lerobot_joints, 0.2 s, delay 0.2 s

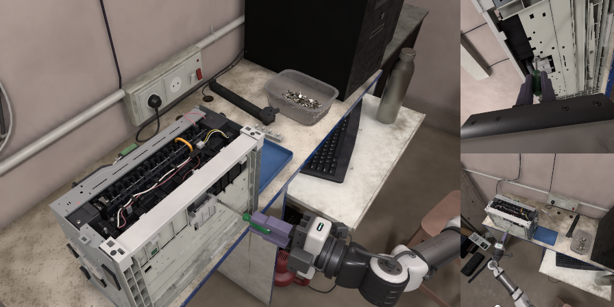R joints 66 44 -114 128 -42 -60 -7, 753 141 945, 99 13 1, -1 11 -99, 15. Torso joints 681. Camera 543 493 1521, 44 -57 -70, -80 -60 -1
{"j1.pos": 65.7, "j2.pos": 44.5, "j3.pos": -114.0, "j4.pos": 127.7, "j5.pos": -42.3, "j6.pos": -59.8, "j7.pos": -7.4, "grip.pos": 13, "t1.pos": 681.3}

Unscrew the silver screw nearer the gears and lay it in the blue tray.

{"j1.pos": 52.3, "j2.pos": 63.6, "j3.pos": -112.9, "j4.pos": 129.5, "j5.pos": -26.9, "j6.pos": -79.3, "j7.pos": -48.8, "grip.pos": 0, "t1.pos": 682.1}
